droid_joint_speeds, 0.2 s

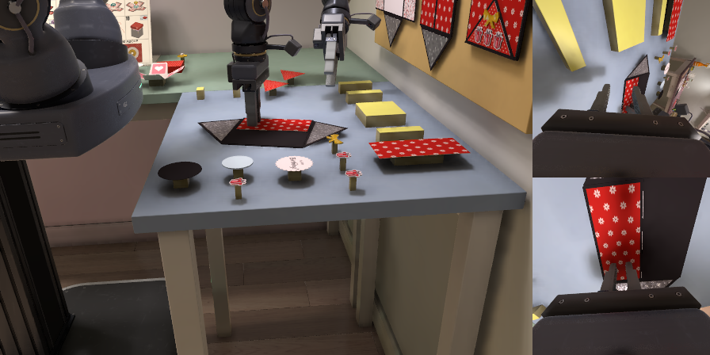R joints -36 58 -13 103 -13 29 56, 413 -5 15, 0 0 -100, -28 -96 0, 16. L joints 14 68 21 57 3 70 -19, 586 81 75, -20 -68 -71, -20 -68 71, 40. Torso joints 534. Camera 399 -920 313, 3 90 -43, 100 -6 -4

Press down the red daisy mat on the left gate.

[0.00, -0.09, 0.00, 0.00, 0.00, 0.09, -0.02, 0.85, 0.00, -0.01, 0.00, 0.01, 0.00, 0.00, 0.00, 0.64, 0.000]
